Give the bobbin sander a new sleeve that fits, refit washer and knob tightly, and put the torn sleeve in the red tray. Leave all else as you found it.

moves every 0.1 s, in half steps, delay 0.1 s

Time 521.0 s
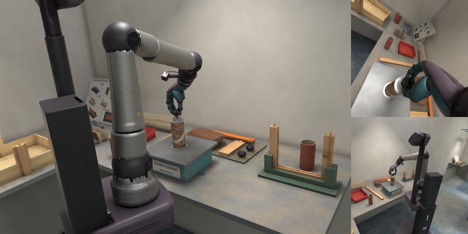C519 R493593545500600500446500584030t515524624i524569625m506568625r490542556l478541551e462513456

R508458497500512500500
R520450497500516500500
R549458497500520500500
R580478498500526500500
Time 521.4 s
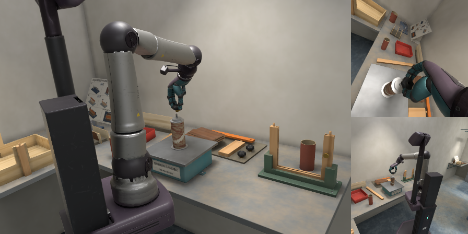C519 R496585545500600500454500589030t515524624i524569625m506568625r490542556l478541551e461513453

R594518497500532500500
R593558495500534500500
R573594496502536499500
R550616496502538499500
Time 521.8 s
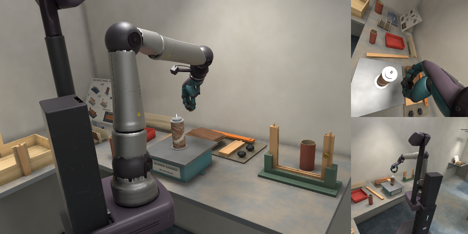C519 R511592545499600500471500596030t515524624i524569625m506568625r490542556l478541551e464514459

R529630495500536497500
R513636494499532498500
R505630496499522498500
R499616496e527516553
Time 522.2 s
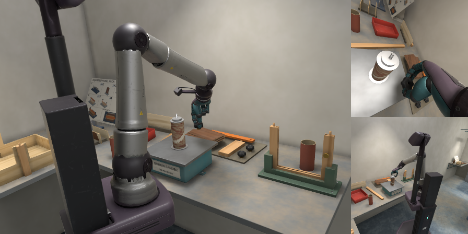C519 R515614545499600499489500599030t515524624i524569625m506568625r490542556l478541551e468515466

R499588496e523516545
R498562497
R499534496
hold
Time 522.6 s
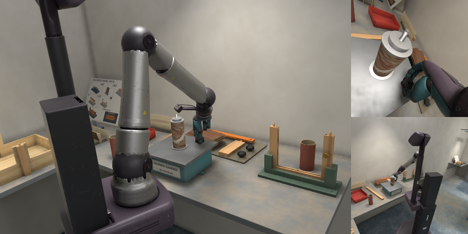C519 R515627544500600499491501600030t515524624i524569625m506568625r490542556l478541551e472517472

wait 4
R499500498
hold
hold
Rt500514497i499492499m500493498r500501500
Rt500503500i500498500m500498500r500501500
Rt500499500i500502500m500502500r500499500
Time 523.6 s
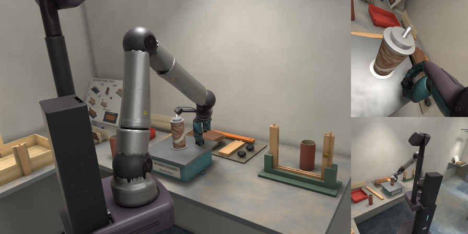C519 R515628544500600499491501600030t515523624i524569625m506567625r490542556l478541551e472518473

R498500497t500497500i500504500m500504500r500499500
Rt500494500i500507500m500508500r500499501l500500501
Rt500491500i500509500m500511500r500498503
Rt500494500i500506500m500508500r500499506l500498505
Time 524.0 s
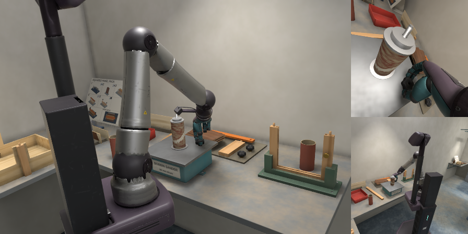C519 R515628544500600499491501600041t515518624i524575626m506574625r490541557l478541552e472518473

Rm500504500r500500504l500499503
Rr500500503l501497504
Rr500500502l501499503
Rt500501500r500499503l501499503
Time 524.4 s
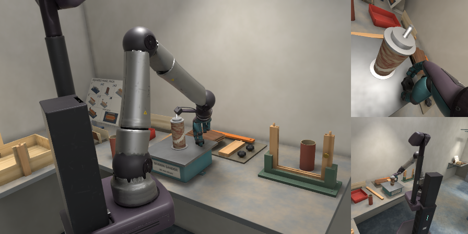C519 R515628544500600499491501600051t515514624i524579626m506580625r490540562l478540556e472518473

Rr500500502
Rr500500502l500500502
hold
Rr500500501
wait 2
R500480497
R500456497t500502500i500497500m500498500
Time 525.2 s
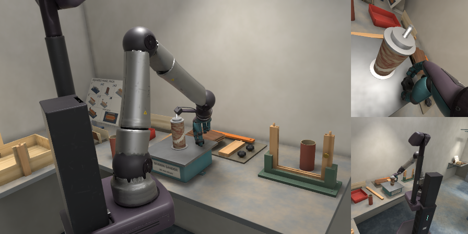C519 R515628544500600499491501600050t515514624i524579626m506580625r490540566l479539560e472517473

R499426498502502499500t500505500i500495500m500495500
R499404498503504500500t500502500i500498500m500499500
R499398498503516500500t500508499i499496499m500497499r500500499l500501499
R498400497501528502500t500501500i500498500m500499500r500500501l500501500
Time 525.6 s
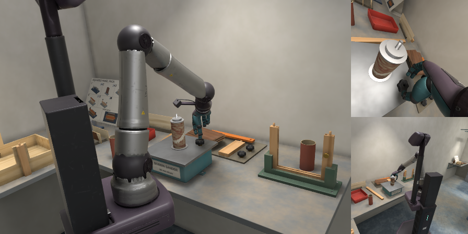C519 R515618545500600500492500600044t515517624i524576626m506576625r490540566l479539560e468516467

R495406497501540502500t500506499i500495499m500496499r500500499l500500499
R492410496501546502500t500498500i500501500m500499500r500500501l500500501
R485414497503548500500i500501500
R476416499503548500500
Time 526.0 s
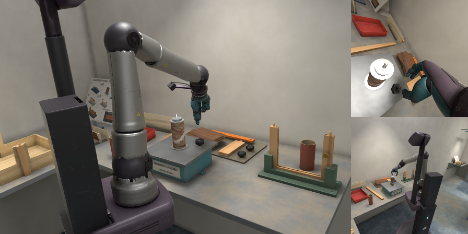C519 R514602544499600501512499599036t515522624i524572625m506574625r490540565l478539559e462513456

R462424497503548500500
R448432498503550500500
R435450498503550500500
R425470498503550500500
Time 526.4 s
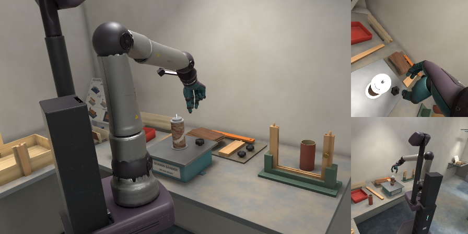C519 R507588544500600502542498591040t515519624i524574625m506574625r490540566l478539560e458513441

R425496498504550499500
R432522498503548498500
R450546498503546498500
R473564498503540500500
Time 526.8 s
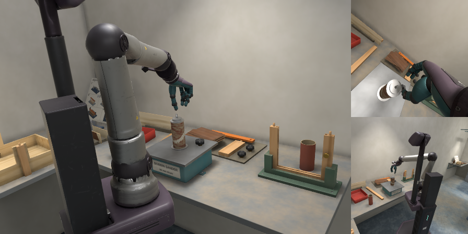C519 R495588544501600504565496576040t515519624i524574625m506574625r490540566l478539560e457513437

R490566500503530500500
R499556498
R500536497
R500518497
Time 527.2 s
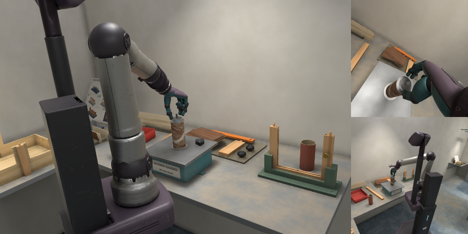C519 R493598545502600505576496565040t515519624i524574625m506574625r490540566l478539560e458513442

hold
Rt500501501i500498500m500499501
Rt500504501i500495500m500496501
hold
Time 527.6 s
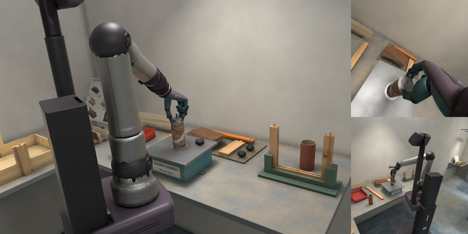C519 R493599545502600505577495564039t515520624i524573625m506574625r490540566l478539560e458513443

Rt500505500i500495500m500495500
Rt500506500i499500500m500494500
Rt500503499i500499499m500498499
Rt501510498i499496499m500496498r500500498l501500498
Rt501517496i499492498m500493497r500500497
Rt502520495i499491498m500492497l501500497
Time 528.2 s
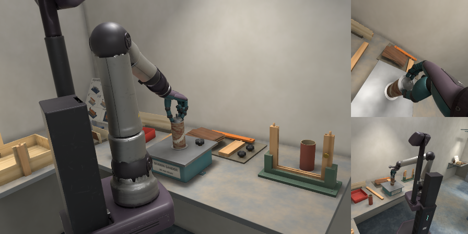C519 R493600545502600505577496564034t515521625i524570625m506571625r490540565l479539559e458513443

Rr500500497
Rr500500497l501500497
Rr500500497
hold
Rr500500497l500500498
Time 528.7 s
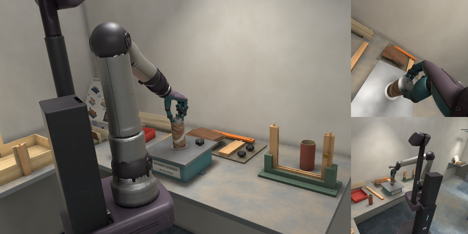C519 R493600545502600505577496564034t515522624i524570625m507571625r491540561l480539555e458513443

hold
R502498496
R502486496r499501498l500501498
R500472497
R500460497
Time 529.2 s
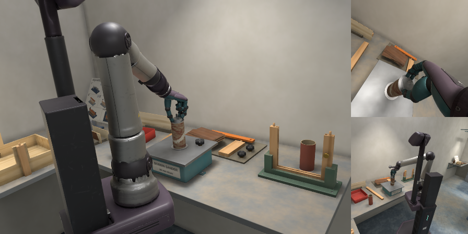C519 R493599545502600504577496564033t515522624i524569625m507571625r490540558l479540553e458513442

R500454497
R500452497m499492498r500502499l500501499
R505452491
R516452475t501515497m499492498
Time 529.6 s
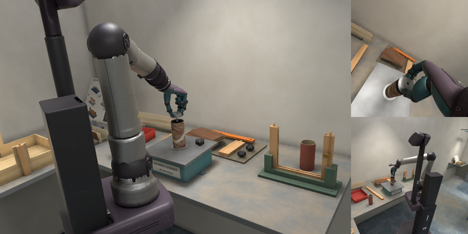C519 R493592545502600505577496564031t515524624i524569625m506570625r490541557l478541551e457513439

R528460455r500502499
R542484431t501516496m500491497e491508441
R551516419t501513497i499494499m500493498
R546556423t501511497i499495499m500494498
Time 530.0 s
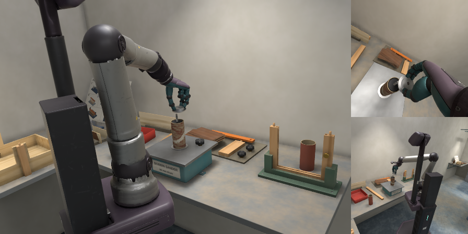C519 R498586537502600505577495564031t515524624i524569625m506570625r490543556l478542551e455514430

R537590437t501512497i499494499
R525612457t501514497i499493499m500493498
R515624473t501516497m500492498
R507628487t501517496i499492498
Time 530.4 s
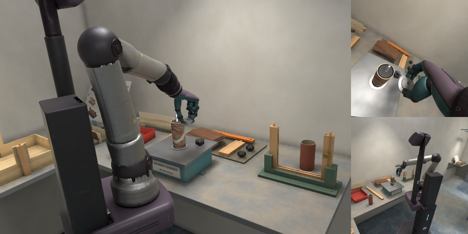C519 R503599528502600505577496564031t515524624i524569625m506570625r490543556l478542551e454515429

R502626493
R499614496t500516496
R498594497
R498566497
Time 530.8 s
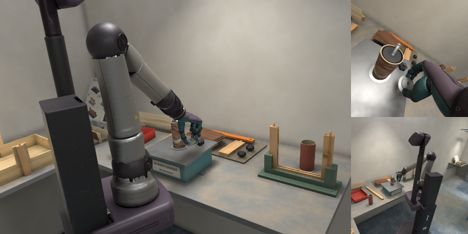C519 R505622526502600504577496564030t515524624i524568625m506570625r490543556l478542551e458512445

R498542497t501515496
R499520498500500500500t501511498i499495499m500494498
hold
hold
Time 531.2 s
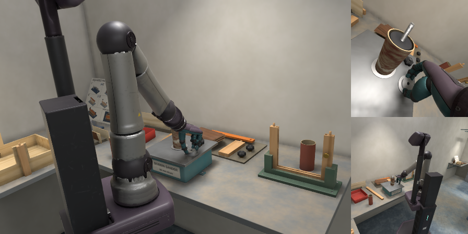C519 R504629526502600504576496564031t514524624i524569625m506570625r490543556l478542551e460512450

Rt501513497i499493499m500493498
R500502497t501515496i499492498m500492497
hold
R500502497t501507499i500497499m500496499
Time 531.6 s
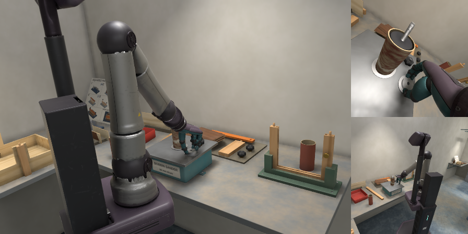C519 R504629526501600504576496564031t514524624i523569625m506570625r490543556l478542551e460512450

Rt500499500i500501500m500501500
Rt500497500i500503500m500503500
Rt500495500i500504500m500504500
Rt500494501i500504500m500504500
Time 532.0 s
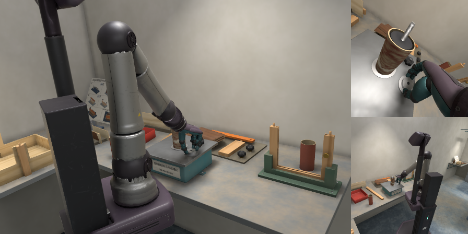C519 R504629526501600504577496564033t514524623i524571625m506573625r490543556l478542551e460513450

Rm500502500
Rt500494501
Rt500493501
hold
Rt500493501
Rt500492501
